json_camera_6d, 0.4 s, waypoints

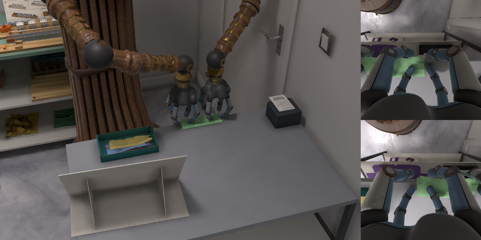R 9 -9 2056, -2 79 61, 87 31 -38, 54, tips 0 -37 179, 38 0 179, 1 36 179, -37 0 179. L 161 -35 2086, 4 78 62, 49 -56 67, 55, tips 0 37 178, 37 0 179, 1 -37 179, -37 0 179. Base. Camera 1296, -1 -78 -62
{"right": {"position": [0.009, -0.009, 2.056], "rotation": [0.490, -0.525, 0.696, 0.872, 0.314, -0.376], "gripper": 0.054, "thumb": [0.000, -0.037, 0.179], "index": [0.038, 0.000, 0.179], "middle": [0.001, 0.036, 0.179], "ring": [-0.037, 0.000, 0.179]}, "left": {"position": [0.161, -0.035, 2.086], "rotation": [-0.871, -0.277, 0.406, 0.490, -0.558, 0.670], "gripper": 0.055, "thumb": [0.000, 0.037, 0.178], "index": [0.037, 0.000, 0.179], "middle": [0.001, -0.037, 0.179], "ring": [-0.037, 0.000, 0.179]}, "base": [0.000, 0.000, 0.000]}

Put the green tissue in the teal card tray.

{"right": {"position": [0.009, -0.004, 2.068], "rotation": [0.515, -0.231, 0.825, 0.846, -0.016, -0.533], "gripper": 0.056, "thumb": [0.000, -0.038, 0.180], "index": [0.038, 0.000, 0.179], "middle": [-0.001, 0.039, 0.180], "ring": [-0.038, 0.000, 0.179]}, "left": {"position": [0.161, -0.030, 2.097], "rotation": [-0.846, 0.010, 0.533, 0.517, -0.228, 0.825], "gripper": 0.056, "thumb": [0.000, 0.037, 0.179], "index": [0.037, 0.000, 0.179], "middle": [0.000, -0.039, 0.179], "ring": [-0.037, 0.000, 0.178]}, "base": [0.000, 0.000, 0.000]}
